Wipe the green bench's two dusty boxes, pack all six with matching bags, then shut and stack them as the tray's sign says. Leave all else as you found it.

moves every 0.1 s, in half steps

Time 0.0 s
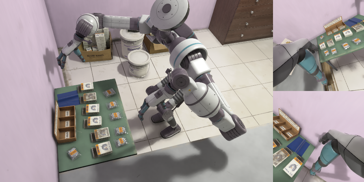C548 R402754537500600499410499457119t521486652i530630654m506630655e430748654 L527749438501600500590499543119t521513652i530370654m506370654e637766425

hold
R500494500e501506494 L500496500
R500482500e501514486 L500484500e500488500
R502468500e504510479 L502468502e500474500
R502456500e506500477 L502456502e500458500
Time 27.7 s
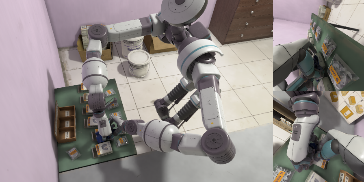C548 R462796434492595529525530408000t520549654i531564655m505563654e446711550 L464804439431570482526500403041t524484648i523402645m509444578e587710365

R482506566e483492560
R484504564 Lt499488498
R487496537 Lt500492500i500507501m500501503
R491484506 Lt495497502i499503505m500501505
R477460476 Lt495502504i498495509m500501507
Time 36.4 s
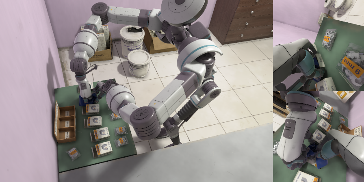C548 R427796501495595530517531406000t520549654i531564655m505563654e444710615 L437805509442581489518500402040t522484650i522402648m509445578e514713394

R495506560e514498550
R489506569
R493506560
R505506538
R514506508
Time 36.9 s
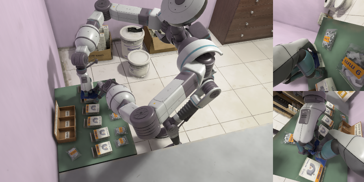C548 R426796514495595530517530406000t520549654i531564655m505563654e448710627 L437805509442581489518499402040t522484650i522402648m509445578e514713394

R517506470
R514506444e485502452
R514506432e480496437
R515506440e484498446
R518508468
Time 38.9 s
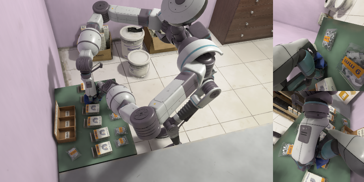C548 R434796505495595530517531406000t520549654i531564655m505563654e445710620 L437805509442581489518500402040t523484650i522402648m509444578e514713394

R489506569
R490502557e517496550 Lt498489499i501509499m500500501
R496494531e509490525 Lt499496501i500504502m500502504
R490476502e500486502 Lt499503502i499496505m500505508
R469450477e492478479 Lt495507503i500497505m500502512
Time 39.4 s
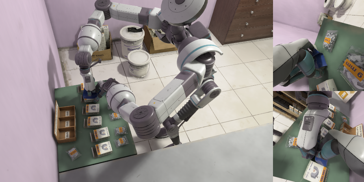C548 R431793513495595531516531406000t520549654i531565656m505563655e448709628 L437804510441580488518499402043t521486651i521398652m509447584e514713394

R449426477e492468479 Lt500508502i500492504m500500511
R434420506e500468500 Lt502505502i500495502m500498509
R431430535e508472521 Lt503502500m500500503
R440444548 Lt501500500
R458462538 Lm500500499
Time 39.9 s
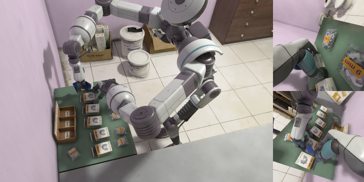C548 R416776517495595530517530406000t520549654i531564656m505563655e448702629 L437805509442581489518500402052t521492653i521393655m509446594e514713394

R479482518
R494496503
hold
hold
hold
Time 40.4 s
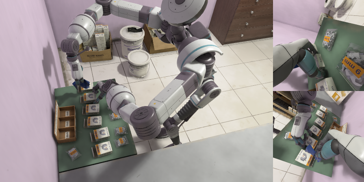C548 R414775518495595530517531406000t520549654i531564656m505563655e449701630 L437805509442581489518500402052t521492653i521393655m509446593e514713394

hold
hold
R485482485494496499500 L499464496
R470466469487492496500 L500432490501500496500
R457468455481490495500 L497430464502500489500e516402487
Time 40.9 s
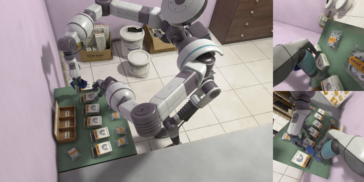C548 R410770514495597525521525406000t520549654i531564656m505563655e448702628 L437796508443582489518500402052t521492653i521393655m509446593e515706393

R452490450478488494500e485522462 L496460438503500481500e529412482
R445502447478488494500e486528458 L493476420504500477500e529416482
R452504452481490495500e486526460 L491480430504500479500e518410497
R467512465485492497500 L496488446505500483500e505408515
R475512476489494498500 L498492456503500485500e497412525
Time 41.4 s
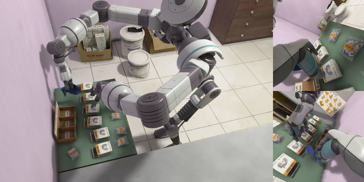C548 R400771502499600509530509405000t520549654i531564656m505563655e445708619 L437791491457590493518501402052t521492653i521393655m509446593e520685391

R476510480489494498500 L494490456502498487500e501432518
R477514476489494498500 L494494456500498488500e512476498
R477516474489494498500 L496496456501498486500e526518475
R478530478492496500500 L496494448503500483500e535550461
R482562493494498499500 L495492432504500479500e548564450
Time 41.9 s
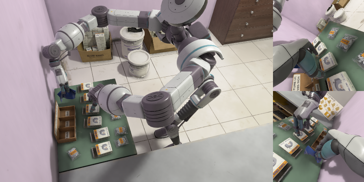C548 R394777497500600501534501406000t520549654i531564655m505563655e443714612 L436790479468594494519500402052t521492653i521393655m509446593e525681389

R486586513 L496490436503500481500
R489592529 L499496464502500489500
R487578537 L499500492
R485558541
R485546541e505518517
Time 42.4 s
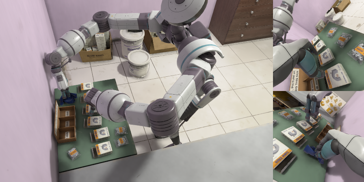C548 R390796504501600500534500406000t520549654i531564655m505563655e445725614 L436789473474596495518500402052t521492653i521393655m509446593e530688384

R487540541e506512519
R490530532t502515495i498490496m501497498
R493514518t502504498i499500499m500506500
R497504505t501490499i499514501m500515500
Rt502483499i500518500m500515499
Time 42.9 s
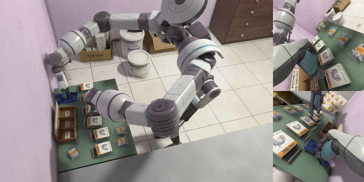C548 R388801510500600500534500406006t521546653i530572656m506573654e446727617 L436789473474596495519500402052t521492653i521393655m509446593e530688384

Rt501482500i500521500m500514500
Rt500490500i500508498
Rt500497500i500501499
hold
hold
hold
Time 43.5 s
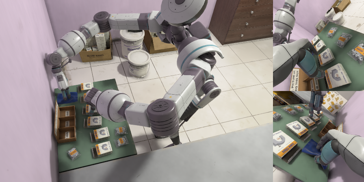C548 R388801510500600500534500406030t522532653i530583655m506583654e446727617 L436789473474596495519500402052t521492653i521393655m509446593e530688384

R502470500 L528500499501496494500t500497500
R511444494500500502500t500498500i500502500m500502500 L558500497504494487500t500496498i500503499
R544442475499506506500t500495500i500505500m500505500e504464532 L588498494505492483500t500495497
R585466455498512511500t500492500i500509500m500508500e508468541 L604498493507490480500t500497497i500504498
R607482443496516513500t500490500i500510500m500510500e510472543 L613500493506488478500t500497500i500502500m500500499
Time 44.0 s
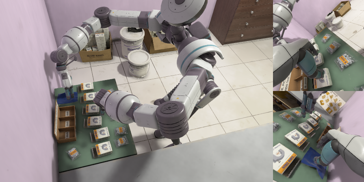C548 R399791504495600500529501404043t521526653i530590655m506590654e447721622 L455789472486599497525501403044t522486650i521397653m509446593e538686379

R609488443497516515500t500489500i500511500m500511500e508474533 L608500492506488477500t500494501i500506501m500500497
R609492443497516515500t500488500i500511500m500511500e504472520 L590502493504490479500t500500499i500501498m499500500
R609492441495516515500t500488500i500511500m500511500e499470506 L568500495503494483500t500499501i500503499m499500500
R609492439494514513500t500491500i500508500m500508500e495470493 L538502499502496489500t500495502i501506499m500500497
R605494442494514513500 L514500499t500503501i500498498m500500501
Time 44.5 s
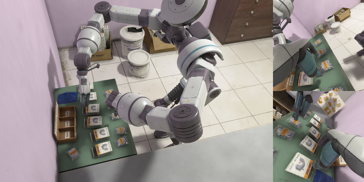C548 R426789489482598498516501401075t521510653i530606655m505606654e447714625 L473789471499600500532500405037t522482652i522403653m508445590e550684375

R588494451496514511500 Lt500502499i500497500
R568494463498510509500 Lt500499500i500499500m500500501
R537496479499506504500 Lt500503499i500498499m500500501
Lt500502498i500498499
Lt504503498
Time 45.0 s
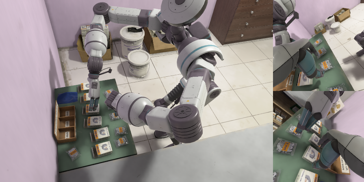C548 R438788482476597498509500400077t521509653i530606655m505607654e446713621 L473789471500600500532500405043t522486650i522398651m508446593e550684375

Lt502501499
Lt500499499
L500518498t500501500
L500548498t499500500
R500500500 L500570500t498500500
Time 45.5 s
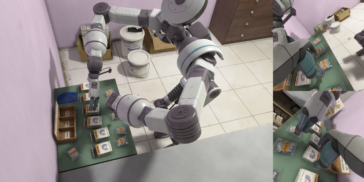C548 R438788482476597498509500400077t521509653i530606655m505607654e446713621 L473795471500600500531500405044t523486650i522398651m508446593e549686375

L500568500
L500554500t498500500
L500542500
L500530500
L500516500
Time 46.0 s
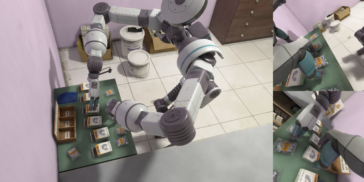C548 R438788482476597498509500400077t521509653i530606655m505607654e446713621 L473805471500600500532500405043t521486650i522399651m508446593e544691376

Lt504501500
Lt504501500
hold
L502508498t502500500i499499500
L502502498
L504494497
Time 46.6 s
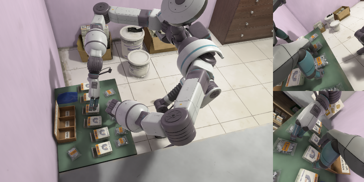C548 R438788482476597498509500400077t521509653i530606655m505607654e446713621 L473805471500600500531500405043t523486650i521398651m508446593e545692376

L502492498t501499499
Lt497497498i500502497
Lt498497498i501502500
L500502500t499495499i501505500m500500498
Lt501498494i501502495m501500500
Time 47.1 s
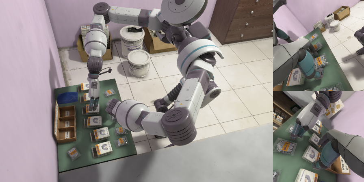C548 R438788482476597498509500400077t521509653i530606655m505607654e446713621 L473805471500600500532500405039t521482648i522400650m508446593e545691375

L500504500t501499497i500500499
L500504500t500498499i500502500m500500499
L500508500t500500497i500501496m499500500
L500510500t501497492i501503492
L500512500t501498492i501501492m500500501
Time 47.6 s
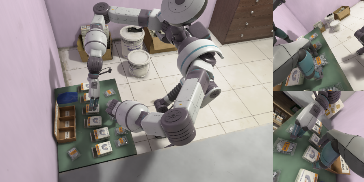C548 R438788482476597498509500400077t521509653i530606655m505607654e446713621 L473806471500600500532500405034t523479641i523404644m508446592e544691376

L500512500t501497492i501503492
L500512500t501497496i501504494
L500512500i501502498
L500512500t500498501i500502500m500500499
L500508500t500495500i500505499m500501496
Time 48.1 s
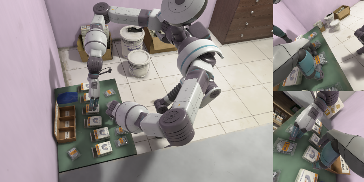C548 R438788482476597498509500400077t521509653i530606655m505607654e446713621 L473809471500600500532500405028t524475634i524408636m508446593e543693376

L500504500t501493499i501507498
Lt501493498i501507497m500500496
L500502500t501493497i501507497m500500496
Lt500494498m500500496
Li500504500m500500496
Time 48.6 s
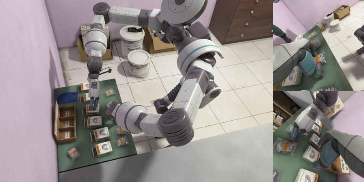C548 R438788482476597498509500400077t521509653i530606655m505607654e446713621 L473810470500600500532500405014t525466632i526417633m508446586e543693376

Lt500498500i500502501m500500496
Li500501501m500500496
Lt500500501
Lm500499499
Li500501501m500499502
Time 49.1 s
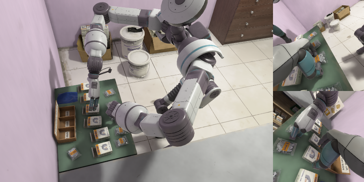C548 R438788482476597498509500400077t521509653i530606655m505607654e446713621 L473810471500600500532500405013t524465633i526418634m508446581e543693376

Lm500499503
R500510500 L500492500m500500504
R500540500 L500460500m500500504
R500566502e501534496 L498426498498500502500m500500504
R502572502e502538491 L493402493496502511500m500500503
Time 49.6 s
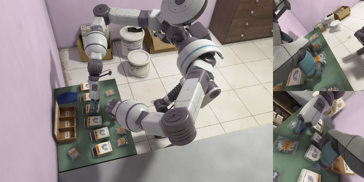C548 R438795482477597498509500400077t521509653i530606655m505607654e446717620 L473802470499600499532500405013t524466633i526418635m508445587e546689375

R500556502t500505500i500498500m500498500e503532493 L485400486493502518500m500500503
R502532500t500508500i500494500m500494500e502518498 L479412477491502526500
Rt500511500i500491500m500491500e500506500 L474430472488502533500
Rt500505500i500489500m500489500 L472440469487502537500m500500501
R500500500t500499500i500499500m501500500 L470444469487504537500
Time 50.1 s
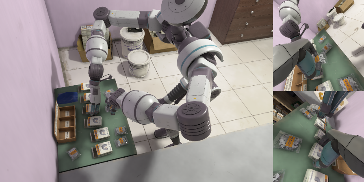C548 R438802482477597498509500400064t521515653i530600655m505600655e446721620 L466781464475596491530499405013t524466633i526418635m508445590e558677373

Rt500505500i500499500m500501500 L470444471487504537500m500500501
Rt501513499i500497499m500500499 L470444471485502537500
Rt501515499i500494499m500497499 L472444469485502537500
R500490500t501512499i500493499m500496499 L472446469487502537500
R500460500500500502500t500513499i500490500m500494500 L470446469487502537500
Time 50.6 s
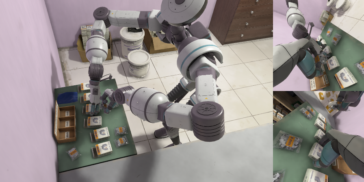C548 R438802482477597498509500400063t522517653i530600654m506601654e446721620 L458767456446582481528497404013t524466633i526418635m508445591e570676371

R500436500499500506500 L469446467487502537500
R502432500495498519500m500494499e501468516 L469446467485504537500
R504446501493494530500t501513499 L470446469485504537500
R506460501493494536500 L470448469487502537500
R504470499493494536500 L467448467487502539500
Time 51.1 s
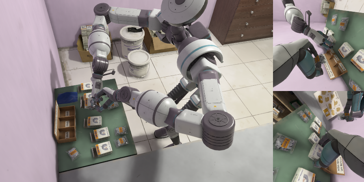C548 R438787482459591493512498401062t521517653i530599655m506600654e447716623 L449752448423558475527494404013t524466633i526418635m508445591e580685367

R504474499493494536500 L468450469487502539500m500500501
R504474499493494538500 L466454480487502537500
R506474499493492538500 L464468513489502529500
R504474499493492538500e506518511 L464486545492502520500
R502476502493494536500e505508505 L468500567e430530505
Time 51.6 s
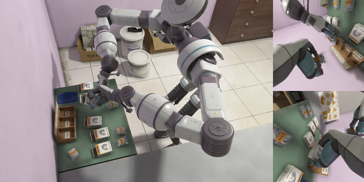C548 R438780482433573485519497402062t521517653i530599655m506599654e448721627 L439742448410533472527492404013t524466633i526418635m508446591e579695366

R502476502493494536500e508526511 L477508563499500504500e436524508
R504476501493494538500e510536512 L489508539e460512505
R504476501493494538500
R502472500493494538500
R504476499493492538500
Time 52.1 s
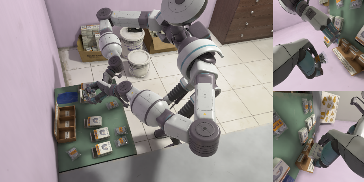C548 R438772482415547477525497403062t521517653i530599655m506599654e451728629 L436743456409531471527492404013t524466633i526418635m508445591e570698367

R502478500493492538500
R500478500493494536500
R500480500494494532500e508520511
R502486500495496525500
R502492500
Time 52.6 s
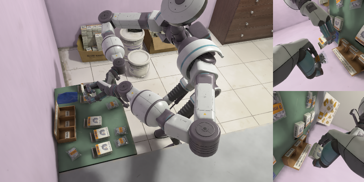C548 R438766481407520470530500405062t521517653i530599655m506599654e453734632 L436743456409531472527492404013t524466633i526418635m508445591e570698367

hold
hold
hold
Re500500500 L497526517493504507500e480510504
L490550532486506515500e457516508
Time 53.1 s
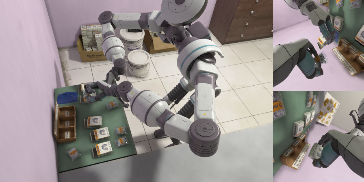C548 R438765481406518470530500405062t521517653i530599655m506599654e453735632 L436744457409529472527491404013t524466633i526418635m508446591e569698367

L473548540485508517500e436514516
L455520531487506519500e434502518
L462498515491504518500e459504512
L487486505495504519500e492506501
L517468503497502519500e515500495
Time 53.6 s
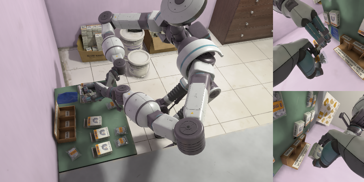C548 R438766481406518470530500405062t522517653i530599655m506599654e453735632 L428748463404512474524486404013t525466633i526418635m508445591e558700370

L534456516498502521500e512482498
L520468543499500514500
L494490566500500508500e431478523
L473510574e407476534
L472520566e408482540
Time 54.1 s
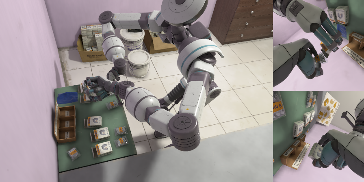C548 R438765481406518470530500405062t522517653i530599655m506599654e453735632 L430742474403501475525488404013t525466633i526418635m508445591e548696374

L481522550501500496500e429486534
L492524534504498489500e453494523
L497514515513494483500
L502522502523490479500
L506528491528488478500t499503506i499496505
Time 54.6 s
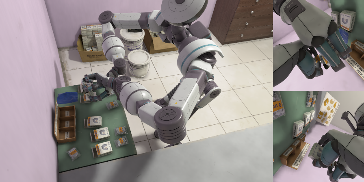C548 R438765481406518470530500405062t522517653i530599655m506599654e453735632 L428748482405513472528493404013t525466633i526418635m508446591e537694379

L508524488529490480500t497512514i497489511m500500501
L506514491520494486500t495517515i496482514
Lt497516510i498488509m500500501
L502502502t497508504i499492504m500500501
L500502502t500503501
